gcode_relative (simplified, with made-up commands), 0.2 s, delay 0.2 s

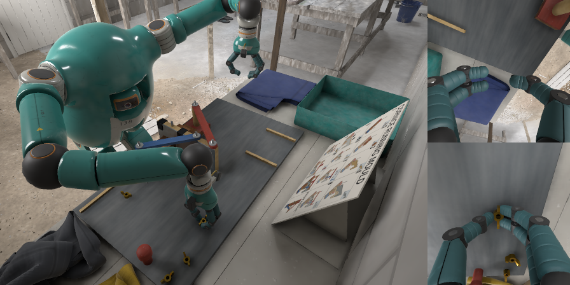R 599 -172 30, 3 0 -100, 100 7 3, 7, tips 0 -16 146, 12 9 147, -12 8 147. L 427 305 204, 0 -1 -100, -94 -35 1, 28, tips 0 24 129, 12 -22 131, -12 -22 131. Base. Camera 871 -473 686, -45 59 -67, 81 59 -2

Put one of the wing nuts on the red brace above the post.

T1 G91 G1 X-7.3 Y9.7 Z22.4 A0.0 B0.3 C2.0 S0.0
T2 G91 G1 X0.0 Y0.0 Z0.0 A0.0 B0.0 C0.0 S28.8
